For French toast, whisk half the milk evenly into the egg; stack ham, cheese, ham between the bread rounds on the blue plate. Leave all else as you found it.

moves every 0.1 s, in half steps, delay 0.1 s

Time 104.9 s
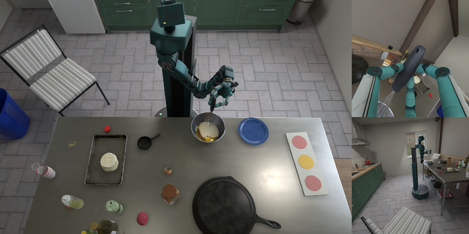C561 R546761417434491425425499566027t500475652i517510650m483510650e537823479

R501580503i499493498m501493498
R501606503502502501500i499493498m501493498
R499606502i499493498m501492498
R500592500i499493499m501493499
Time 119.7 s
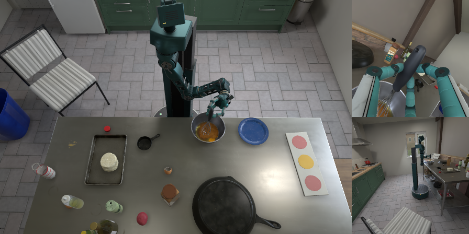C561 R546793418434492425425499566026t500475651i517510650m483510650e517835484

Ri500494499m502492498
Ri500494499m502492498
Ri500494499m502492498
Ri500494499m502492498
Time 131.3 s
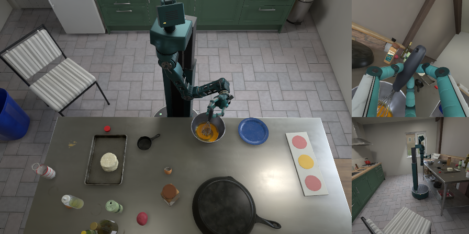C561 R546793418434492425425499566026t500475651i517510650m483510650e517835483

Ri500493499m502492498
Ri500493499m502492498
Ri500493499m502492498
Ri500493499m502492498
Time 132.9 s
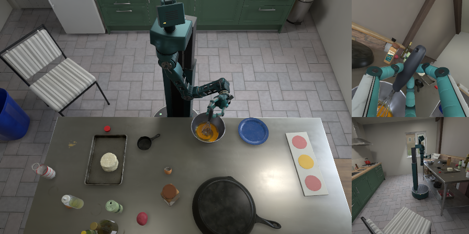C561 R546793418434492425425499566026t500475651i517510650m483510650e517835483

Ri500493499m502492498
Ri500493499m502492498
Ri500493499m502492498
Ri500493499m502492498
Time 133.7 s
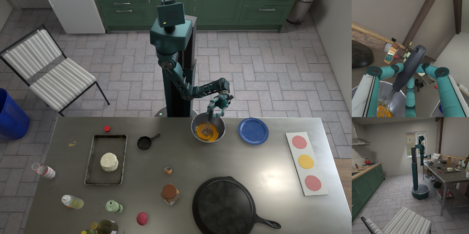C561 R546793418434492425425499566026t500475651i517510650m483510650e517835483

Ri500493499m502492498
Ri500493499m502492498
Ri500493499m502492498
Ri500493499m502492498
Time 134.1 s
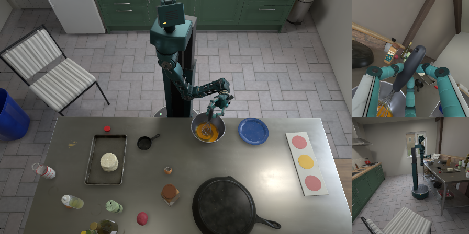C561 R546793418434492425425499566026t500475651i517510650m483510650e517835483

Ri500493499m502492498
Ri500493498m502492498
R467498493502500497500i500493498m502492498
R415498481504500493500i500493499m502492498
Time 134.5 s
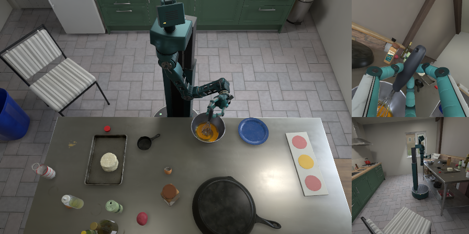C561 R545793418434492425425499566026t500475651i517510650m483510650e517835483

R437498453504500493500i500493499m502492498
R525498423i500493499m502492498
R606498444i500493499m502492498
R641502509i500493499m502492498
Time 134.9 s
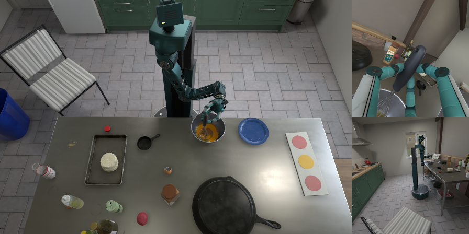C561 R540793407434496425425500566026t500475651i517510650m483510650e514836480

R605502585i500493499m502492498
R532496636i500493499m502492498
R442496625i500493499m502492498
R377498571i500493499m502492498
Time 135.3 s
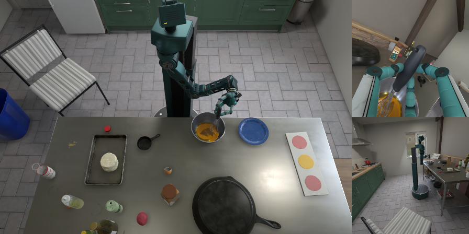C561 R557793425434496425425500566026t500475651i517510650m483510650e526831484

R366500484i500493498m502492498
R396502406i500493498m502492498
R470500372i500493498m502492498
R552500377i500493499m502492498
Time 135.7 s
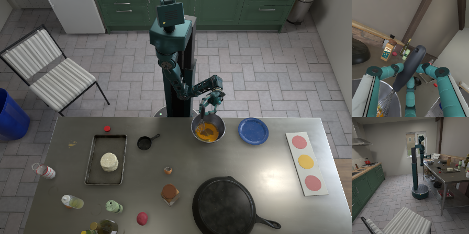C561 R534793419434497425425500566026t500475651i517510650m483510650e510837485

R613498434i500493499m502492498
R636500513i500493499m502492498
R599500586i500493499m502492498
R527498633i500493499m502492498
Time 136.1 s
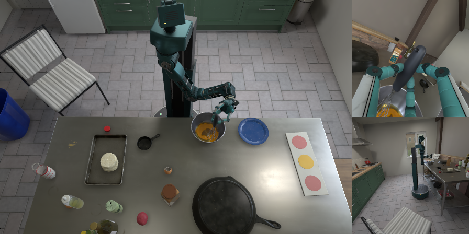C561 R556793411434496425425500566026t500475651i517510650m483510650e524831479

R443498620i500493499m502492498
R378498569i500493499m502492498
R366498484i500493499m502492498
R395500408i500493499m502492498
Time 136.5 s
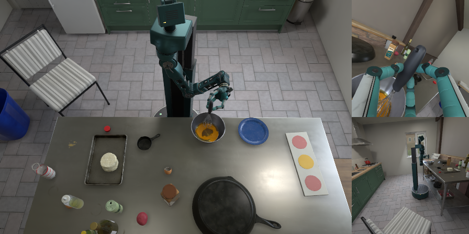C561 R543793431435496424424500565026t500475651i517510650m483510650e518835488

R470500372i500493499m502492498
R552500377i500493498m502492498
R611500433i500493498m502492498
R635500512i500493499m502492498
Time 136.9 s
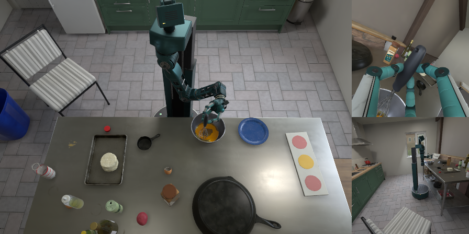C561 R541793407433496425425500567026t500475651i517510650m483510650e514836480

R599498586i500493499m502492498
R530496632i500493499m502492498
R444498618i500493499m502492498
R376500568i500493499m502492498
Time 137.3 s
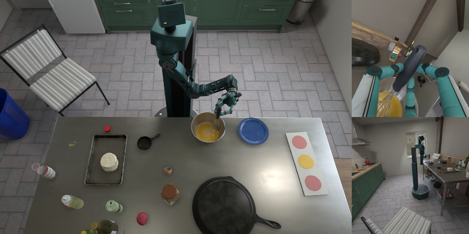C561 R557793425434496425425500566026t500475651i517510650m483510650e527831484

R363500484i500493499m502492498
R393500407i500493499m502492498
R470500372i500493499m502492498
R552500377i500493498m502492498
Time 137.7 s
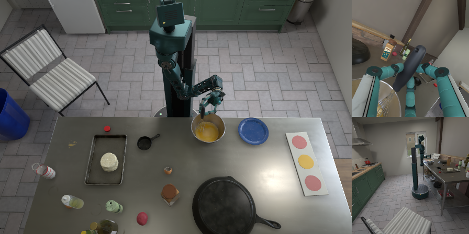C561 R534793419434497425425500566026t500475651i517510650m483510650e510837486

R611500433i500493498m502492498
R633498511i500493499m502492498
R597498585i500493499m502492498
R528496631i500493499m502492498
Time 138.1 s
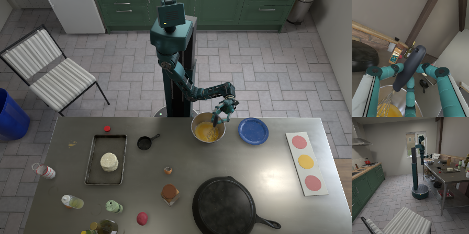C561 R556793411434496425425500566026t500475651i517510650m483510650e524831479

R444498618i500493499m502492498
R379500568i500493499m502492498
R365500485i500493499m502492498
R392500408i500493498m502492498
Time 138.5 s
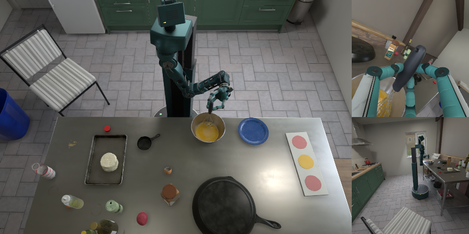C561 R543793430435496424424500565026t500475651i517510650m483510650e518835488

R467500373i500493498m502492498
R550500376i500493499m502492498
R612500431i500493499m502492498
R636500510i500493499m502492498
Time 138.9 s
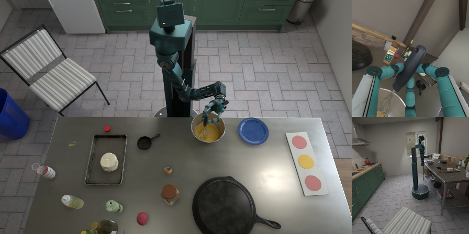C561 R541793407433496425425500567026t500475651i517510650m483510650e514836481

R596498587i500493499m502492498
R527496633i500493499m502492498
R442498617i500493499m502492498
R377500567i500493498m502492497
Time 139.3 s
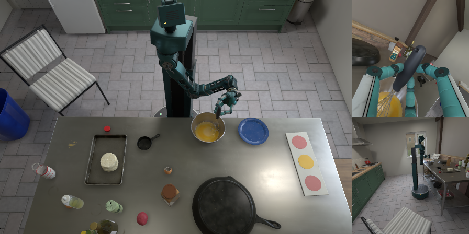C561 R557793426434496425425500566026t500475651i517510650m483510650e527831484

R366500484i500493498m502492497
R393500407i500493499m502492498
R468500371i500493499m501492498
R550500376i500493499m501492498
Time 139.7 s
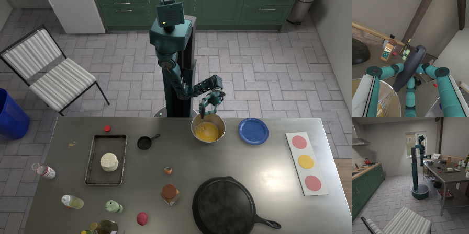C561 R534793419434497425425500566026t500475651i517510650m483510650e510837486

R611500433i500493499m502492498
R635498512i500493498m502492498
R596498587i500493498m502492498
R527496633i500493499m502492498
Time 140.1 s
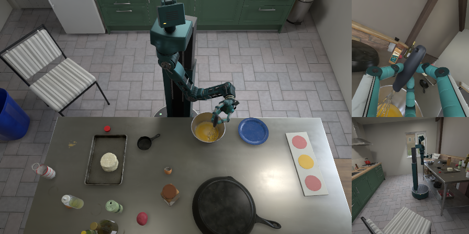C561 R556793411434496425425500566026t500475651i517510650m483510650e524831479

R460498589i500493499m502492498
R423500491i500493499m502492498
R429500441i500493499m502492498
R462500455i500493499m502492498
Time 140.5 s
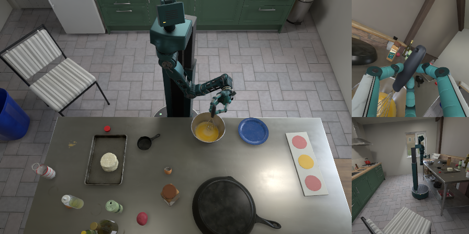C561 R548793422434496425425500566026t500475651i517510650m483510650e521833485

Ri500493499m502492498
R502500504i500493498m502492498
Ri500493498m502492498
Ri500493498m502492498
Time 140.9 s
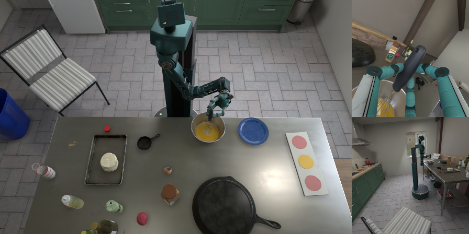C561 R546793419434496425425500566026t500475651i517510650m483510650e518834483

Ri500493499m502492498
R499502494i500493499m502492498
Ri500493499m502492498
Ri500493499m502492498
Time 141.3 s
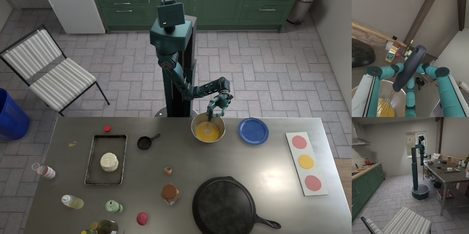C561 R546793418434496425425500566026t500475651i517510650m483510650e518834483

Ri500493499m502492498
Ri500493499m502492498
Ri500493499m502492498
Ri500493499m502492498
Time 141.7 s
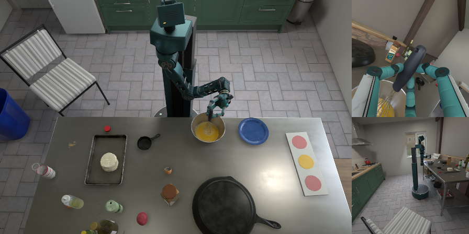C561 R546793418434496425425500566026t500475651i517510650m483510650e518834483

Ri500493499m502492498
R500500488i500493498m502492498
R499500438i500493498m502492498
R502500414i500493498m502492498
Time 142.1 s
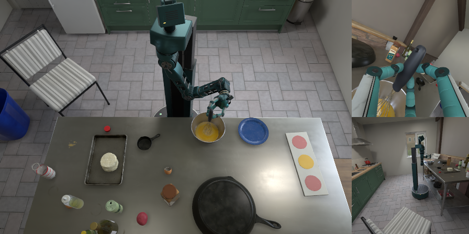C561 R546793416434496425425500566026t500475651i517510650m483510650e518834483

R519500486i500493499m502492498
R527500584i500493499m502492498
R493498638i500493499m502492498
R448498616i500493499m502492498
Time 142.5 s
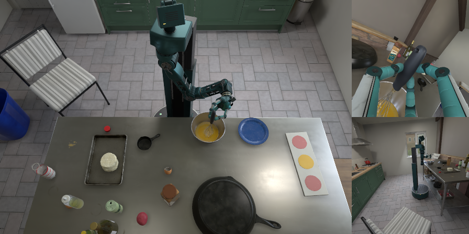C561 R549793418434496425425500566026t500475651i517510650m483510650e521833482

R447498509i500493499m502492498
R483500407i500493499m502492498
R546502368i500493499m502492498
R583502406i500493499m502492498
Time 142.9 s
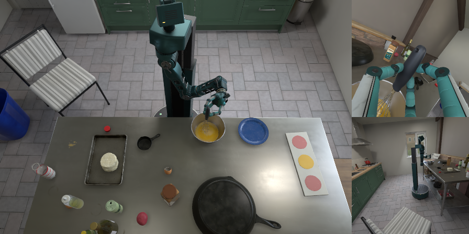C561 R542793417434496425425500566026t500475651i517510650m483510650e515836484

R554498508i500493499m502492498
R487498596i500493499m502492498
R415498612i500493499m502492498
R388498564i500493499m502492498
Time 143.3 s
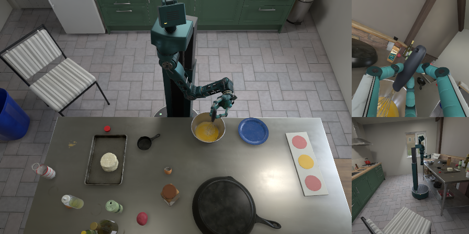C561 R549793421434496425425500566026t500475651i517510650m483510650e521833483

R451500473i500493499m502492498
R541502412i500493499m502492498
R615502419i500493499m502492498
R624500469i500493499m502492498
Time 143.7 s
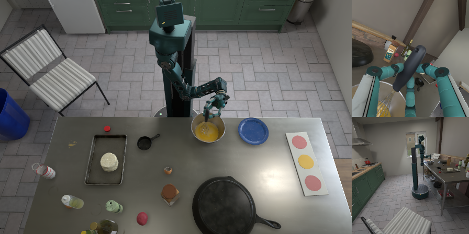C561 R544793415434496425425500566026t500475651i517510650m483510650e515836483

R539498536i500493499m502492498
R433498571i500493498m502492497
R366498543i500493498m502492497
R372498492i500493498m501492498
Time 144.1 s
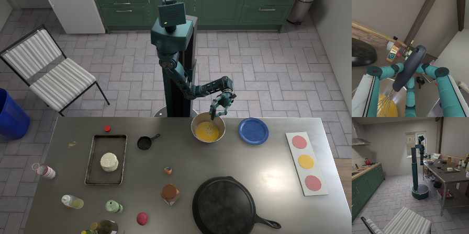C561 R546793422434496425425500566026t500475651i517510650m483510650e521833484

R475500453i500493499m502492498
R585502452i500493499m502492498
R642500496i500493499m502492498
R620498543i500493499m502492498
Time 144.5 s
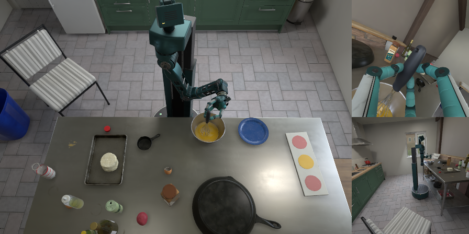C561 R546793415434496425425500566026t500475651i517510650m483510650e516835482

R510498551i500493499m502492498
R403498522i500493499m502492498
R362500460i500493499m502492498
R399498424i500493499m502492498
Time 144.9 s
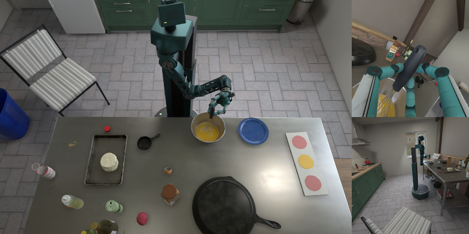C561 R544793422434496425425500566026t500475651i517510650m483510650e519834485

R506500449i500493499m502492498
R599500508i500493499m502492498
R623498575i500493498m502492498
R573498601i500493498m502492497
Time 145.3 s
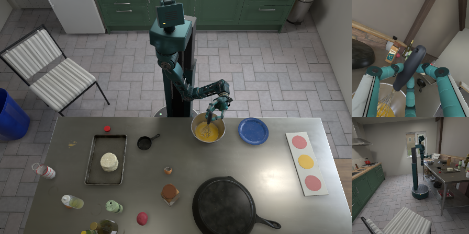C561 R548793415434496425425500566026t500475651i517510650m483510650e518834482

R477498547i500493499m502492498
R407498464i500493499m502492498
R405500392i500493499m501492498
R459502382i500493499m502492498
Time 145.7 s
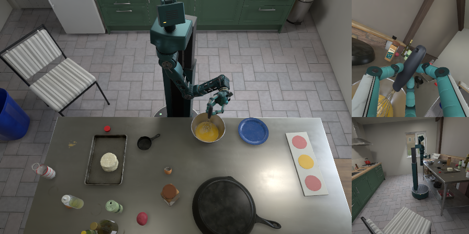C561 R543793420434496425425500566026t500475651i517510650m483510650e518835485

R533502459i500493499m502492498
R579500559i500493498m502492498
R558498629i500493499m502492498
R503498625i500493499m502492498
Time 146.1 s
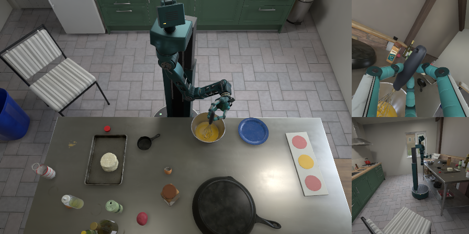C561 R549793417434496425425500566026t500475651i517510650m483510650e520834482

R452498527i500493499m502492498
R443498419i500493499m502492498
R483500362i500493499m502492498
R534502379i500493499m502492498
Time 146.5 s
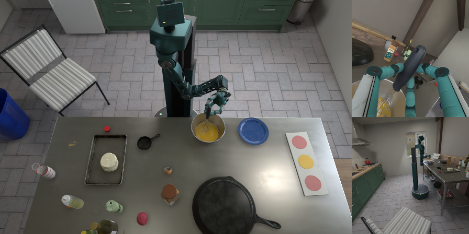C561 R542793418434496425425500566026t500475651i517510650m483510650e516835485

R550500484i500493498m502492498
R530498590i500493498m502492498
R475498636i500493499m502492498
R431498605i500493499m502492498
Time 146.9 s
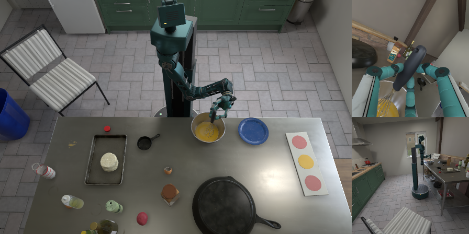C561 R549793420434496425425500566026t500475651i517510650m483510650e521833482

R446500496i500493499m502492498
R497500404i500493498m502492497
R564502377i500493498m502492497
R596502416i500493499m502492498
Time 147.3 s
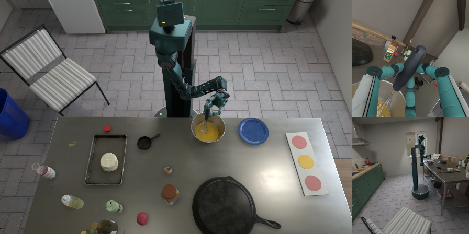C561 R543793416434496425425500566026t500475651i517510650m483510650e515836484

R551500513i500493499m502492498
R473498592i500493499m502492498
R400498598i500493499m502492498
R386498553i500493499m502492498
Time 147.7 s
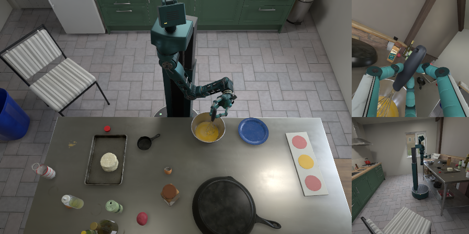C561 R548793421434496425425500566026t500475651i517510650m483510650e521833483

R464500489i500493499m502492498
R554500449i500493499m502492498
R567500455i500493499m502492498
R532500483i500493498m502492498
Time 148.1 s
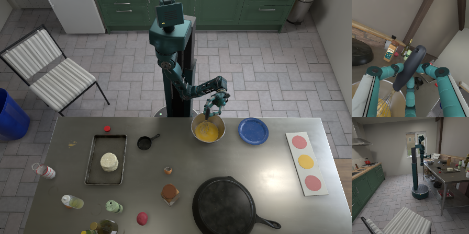C561 R544793419434496425425500566026t500475651i517510650m483510650e515836484

Ri500493498m502492498
Ri500493498m502492498
Ri500493499m502492498
Ri500493499m502492498
